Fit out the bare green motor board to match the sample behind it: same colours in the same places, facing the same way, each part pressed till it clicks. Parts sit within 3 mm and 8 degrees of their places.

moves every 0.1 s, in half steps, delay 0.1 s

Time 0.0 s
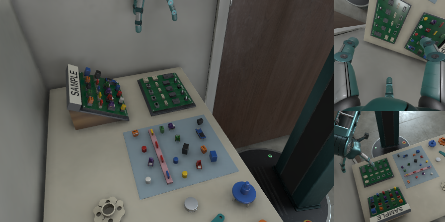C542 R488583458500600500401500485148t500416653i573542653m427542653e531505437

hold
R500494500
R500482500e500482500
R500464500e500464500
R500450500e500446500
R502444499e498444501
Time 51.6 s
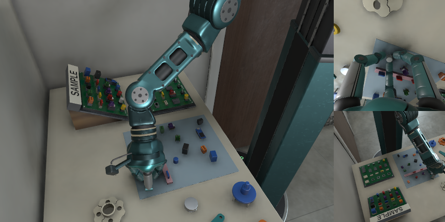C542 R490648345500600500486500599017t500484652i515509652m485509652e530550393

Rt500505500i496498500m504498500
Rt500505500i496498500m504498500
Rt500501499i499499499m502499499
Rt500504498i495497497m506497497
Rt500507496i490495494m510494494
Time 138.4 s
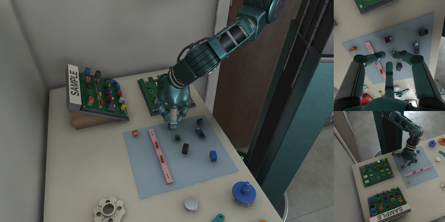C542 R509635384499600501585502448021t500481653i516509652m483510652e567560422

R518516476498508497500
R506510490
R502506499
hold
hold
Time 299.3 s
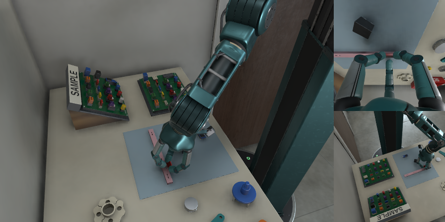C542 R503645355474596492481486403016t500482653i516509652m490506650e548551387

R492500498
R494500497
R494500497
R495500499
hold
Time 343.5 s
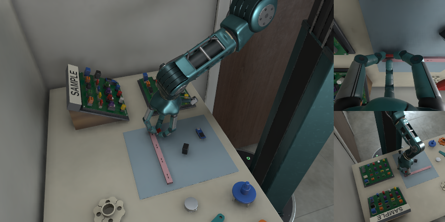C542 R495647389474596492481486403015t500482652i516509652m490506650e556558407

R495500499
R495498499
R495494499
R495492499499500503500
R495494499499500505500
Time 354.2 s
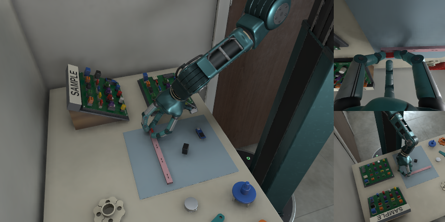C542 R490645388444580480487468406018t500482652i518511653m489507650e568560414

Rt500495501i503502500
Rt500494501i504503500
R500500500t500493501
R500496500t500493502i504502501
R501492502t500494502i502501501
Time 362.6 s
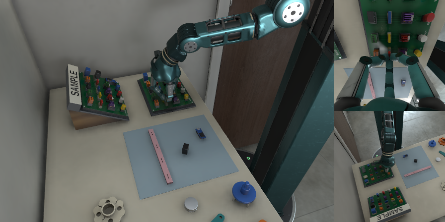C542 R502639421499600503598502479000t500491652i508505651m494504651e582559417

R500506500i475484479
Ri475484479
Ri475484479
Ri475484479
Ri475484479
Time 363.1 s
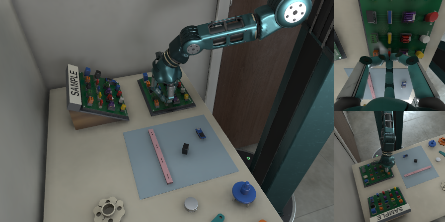C542 R502640421498600503598502479000t500491652i508505651m494504651e582559417

Ri475484479
Ri475484479
Ri475483479
Ri475483479
R500502500i475483479
R499504498i475483479
R499506498i475483479
R500508500t501522486i475483479
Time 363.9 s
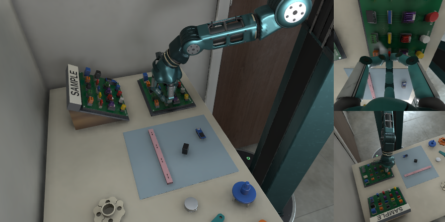C542 R502641421498600503598502479000t500491652i508505651m494504651e582559417

R502512499t501522486i475483480
R500512500500502500500t501522486i475483480
R500510500t501522486i475483480
Rt501522486i475483480
Rt501522486i475483480
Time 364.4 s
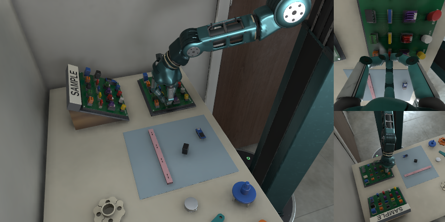C542 R502642421498600503598503478000t500491651i508505651m494504651e581560417

Rt501522486i475483479
Rt501522486i475483479m523486482
R503510501t501522486i475483480
R503514501t501522486i476483480
R503516501t501522486i476483480
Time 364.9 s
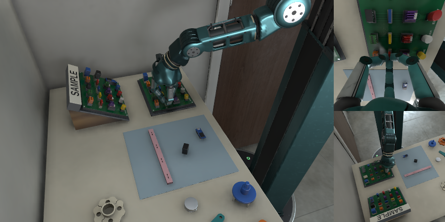C542 R502642421498600503598503478000t500491652i508505651m493504651e581560417

R503516501t501522486i476483480
Rt501522486i476483480
Rt501522486i476483480
Rt501522486i476483480
Rt501522486i476483480
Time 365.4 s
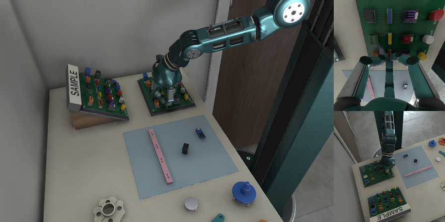C542 R502643421498600503598503478000t500491652i508504651m493504651e581560417

Rt501522486i476483480
R501504502t501522486i476483480
R501498502t501522486i476483480
R501496502t501522486i476483480
R500494500t501522486i476482480
Rt501522486i476482480
Rt501522485i476482479
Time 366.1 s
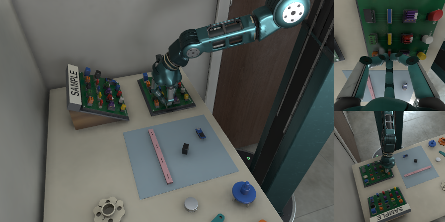C542 R502643421499600503598502478000t500491652i508505651m494504651e581560417

R500496500t501522485i476482479
Rt501522485i476482479
Rt501517490i481486486m518489488
Rt500506497i493495496m506496496
Rt500499500i501500500m499500500
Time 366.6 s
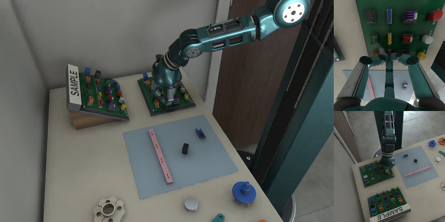C542 R502643421499600503598502478001t500491652i508505652m493504651e581560417

Rt500499500
Rt500499499i501501499m499501499
Rt500498499i501501499m499501499
Rm498501499
hold
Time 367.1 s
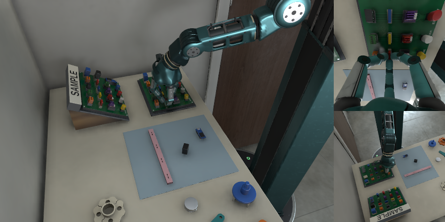C542 R502642421498600503598502478008t500487651i511506651m491505651e581560417

hold
R501494502
R500486504t500501501i500500501m499501502
R499482503t500503501i498499501m501500502
R501486502500502500500
R501492502499518498500t500504500i496498500m504498500
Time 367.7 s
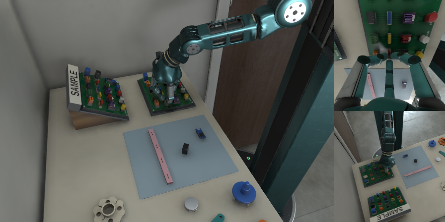C542 R502640422498600503598502478007t500489652i511506652m489506652e583559417

R500496504497538499500t500505500i496498500m505497500
R499498505497548499500i496498500
R500500504497548499500t500504500i496498500m504497500
R500500504497550499500t500503498i496498498m504497497
R500502504497546499500t500505497i494497496m507496496
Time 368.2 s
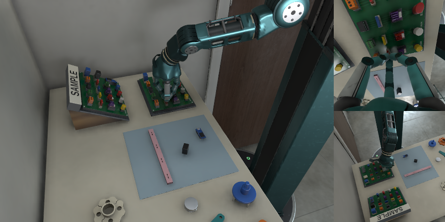C542 R503639423500600501585501447000t500492654i508504654m493504654e580560417

R500506504497530499500t500506497i494496496
R501510502i494497497
R503514501
R502518499t500515492i482490488m518490488
R502520499t500524484i471483476m529483476
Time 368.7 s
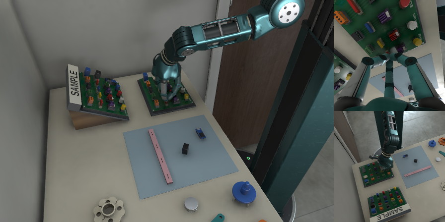C542 R502639423499600500573500432000t500493653i507504653m494504653e577560417

R504522500t500529480i466480469m534480469
R504522500
hold
hold
R514496488501506497500t500524483i471483474m530483474
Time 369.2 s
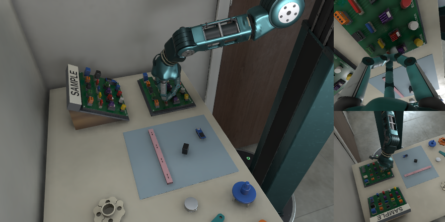C542 R502640423499600500574501432000t500495652i506503652m495503652e577560417

R525476472500514496500t500508492i487492488m514492488
R540470445499528498500t500489499i507504498m493504498
R558482421499540498500t500483501i515508501m485509501
R570494409500542500500m486508502
R570498409500540500500
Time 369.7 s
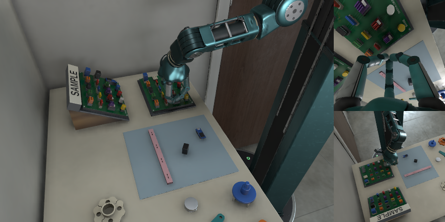C542 R512635411500600500557500418017t500482652i514508651m486508651e580560421

R568502413499534498500
R561506417498528497500
R547516437498520497500
R531522457498512497500
R518520478498506497500
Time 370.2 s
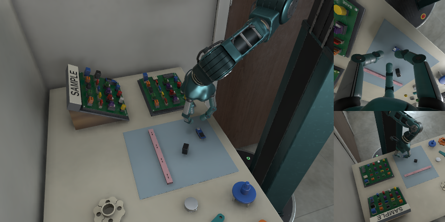C542 R526637392499600501534501406030t500477653i520512653m480512652e575560421

R507512489
R501506497
hold
hold
hold
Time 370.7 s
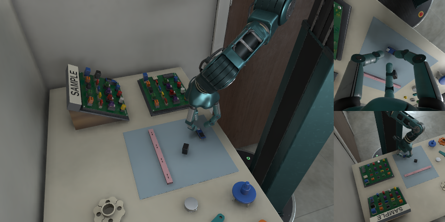C542 R528639390500600500533500406030t500477653i520512653m480512652e574560420

R506516503500502500500
R509532504500504500500
R506536503
R503530501
R500524500
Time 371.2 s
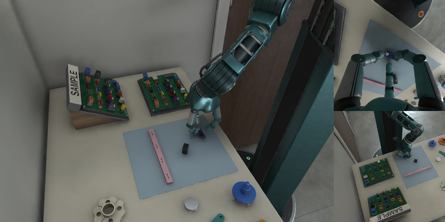C542 R529645391500600500531500405030t500477653i520512653m480512652e573560419

R500520500
R500512500
hold
Rt500503500i498499500m502499500
Rt500505500i496498500m504498500
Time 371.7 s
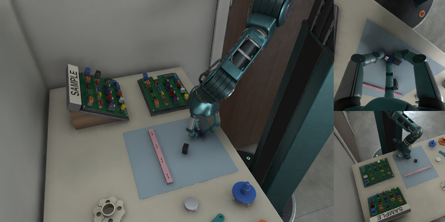C542 R529648391500600500531500405030t500477653i520512652m480512652e572560418

hold
Rt500506500i495497500m504498500
Rt500507499i495497500m504498500
Rt500507499i498499500m502499500
Rt500508499i500500499m500500499
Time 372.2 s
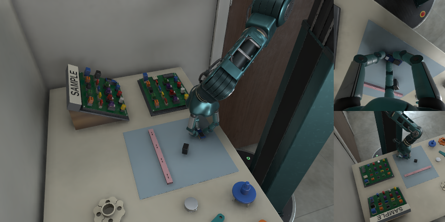C542 R529648391500600501531501405020t500482653i515509653m484509653e572560418

Rt500502499i496498498m504498498
Rt500505497i491495496m509495496
Rt500506496i489494495m511494495
Rt500507497m510495496
Rt500505498i491495496m509495496
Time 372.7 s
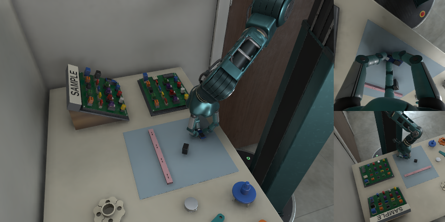C542 R529648391500600500531500405016t500485652i515508652m485509652e572560418

Rm509496496
hold
hold
R498470504500504500500
R492440514498512501500
R480432541498532501500i490496495m509496496
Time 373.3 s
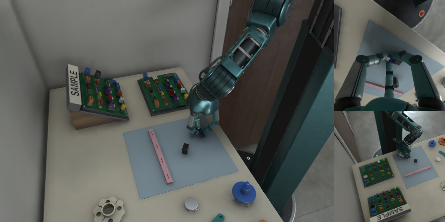C542 R528643392500600500528500404016t500486652i515509652m485509652e574560420

R469446571500552500500i490496495m510496496
R461468589500566500500i490496495m510496496
R459488597500572500500i490496496m510497496
R459498602500572500500i490496496m510497496
R461500605501570502500i490497496m510497496
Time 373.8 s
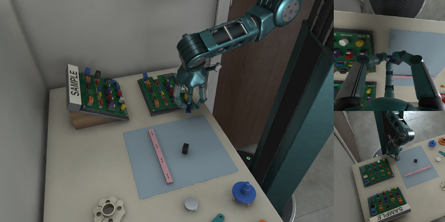C542 R519635413500600498474498403016t500486652i515508652m485509652e575560418

R466500607501568502500i489496495m511497495
R470500609500566500500i489497495m511497495
R474500609500562500500i489497495m511497495
R477500610500560500500t500503499i489497496m510497496
R480500610500556500500i489497496m510497496
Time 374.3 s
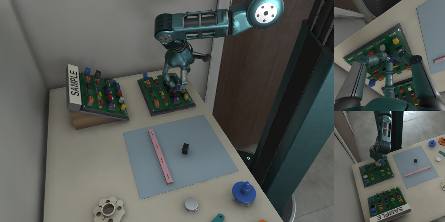C542 R512635440498600497426496432016t500486652i515508652m485509652e563560418

R483500611500554500500i489497496m511497496
R485502607502548499500i489497495m511497496
R486504597502542499500i489497495m511497496
R490516572500530500500i489497495m511497496
R494524547500520500500i489497495m511497495
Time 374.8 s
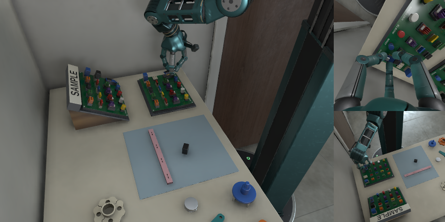C542 R508637465497600497406496466016t500485652i514508653m485509653e547556430

R497522520t500503499i489497495m511497495
R499510505i489497495m511497495
Ri489497495m511498495
R500500500i489497495m511498495
Rt500502499i489497495m511498495
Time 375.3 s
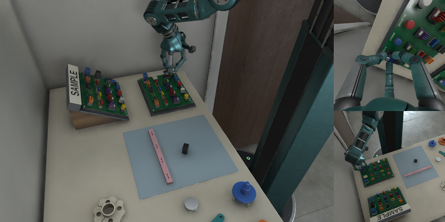C542 R508640468497600497405496469016t500485652i514508653m485509652e544554433

Ri489498495m511498495
R500502500501502502500i489498495m511498495
R500508500503502514500i489498495m511498496
R502514499506502527500i489498495m511498496
R503514498504502523500i489498495m511498496
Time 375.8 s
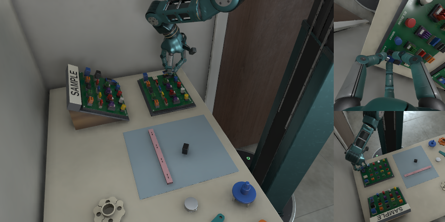C542 R507642468488599499405488470016t500485652i514508652m485509652e549556430

R503510498i489498495m511498495
Ri489498495m511498495
R498504501i489498495m511498495
R498504501i489498495m511498495
Ri489498496m511498496
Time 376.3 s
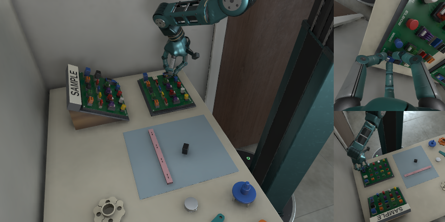C542 R508643468483599500406484470016t500485652i515508652m485509652e551557429

Ri489498496m511498496
Ri489498496m511498496
Ri491498497m508498497
Rt500501500i497499499m503499499
Rt500499500i501500500m499500500
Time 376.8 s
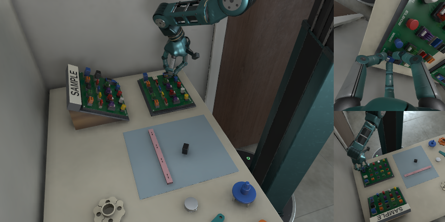C542 R508643468483599500406484470017t500485652i515509652m484509652e551557429

Rt500498500i501501500m499501500
Rt500498500i502501500m498501500
Rt500497500i502501500m498501500
Rt500497500i503502500m497502500
Rm499501500
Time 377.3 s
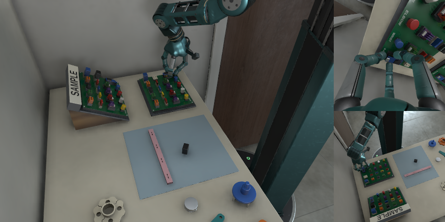C542 R507643468483599500406484471024t500481652i518511652m481511652e551557430

Rt500497500i501501500
hold
R500498500t500498500
R497488499
R497476499t500503500i498499500m502499500
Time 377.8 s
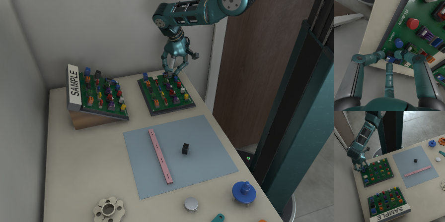C542 R507642468483599500406484471027t500478652i519511652m481511652e551557429

R499472498t500505500i496498500m504498500
R499474498m504498500
R497484499500500496500t500505500i496498500m504497500
R495494499500500491500t500504500i496498500m504497500
R493500499500500488500t500505500i496498500m504497500
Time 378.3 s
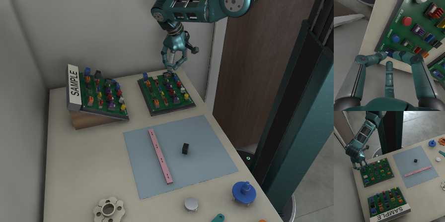C542 R507637467486599500405487471015t500485652i514508652m486508653e551557429

R491500500500500488500t500505500i496498500m505497500
R493500499499500487500t500505500i496498500m505497500
R492500498499498487500t500505500i496497500m505497500
R494500497500498488500t500505500i496497500m505497500
R494500497500500488500t500504500i495497500m505497500
